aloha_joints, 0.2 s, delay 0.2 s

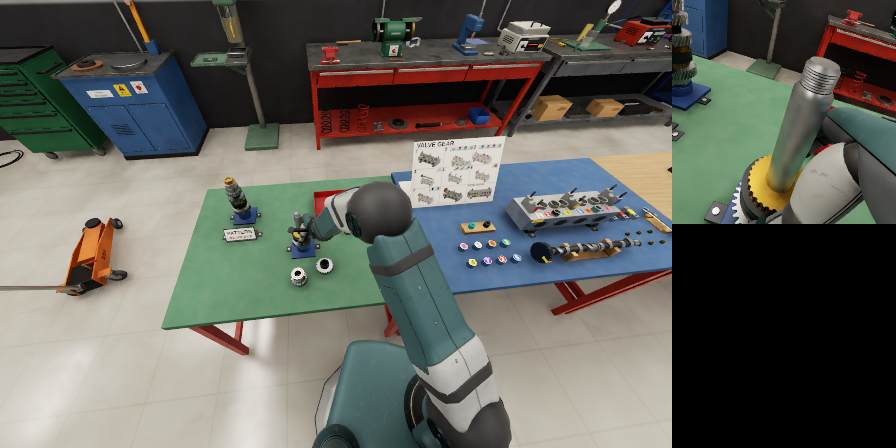R joints -47 48 101 -14 39, 475 491 110, -13 42 -90, 96 28 0, 72, tips 15 3 124, 21 90 126, 4 90 126. Torso joints 696. Base. Camera 12 196 841, 59 19 -79, 30 -95 0
[-0.818, 0.846, 1.765, -0.240, 0.687, 0.75, 0.015, 0.003, 0.124, 0.021, 0.090, 0.126, 0.004, 0.090, 0.126, 0.696, 0.000, 0.000, 0.000]

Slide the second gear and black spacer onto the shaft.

[-0.786, 0.727, 1.867, -0.225, 0.682, 0.84, 0.015, -0.001, 0.124, 0.021, 0.095, 0.126, 0.004, 0.095, 0.126, 0.696, 0.000, 0.000, 0.000]
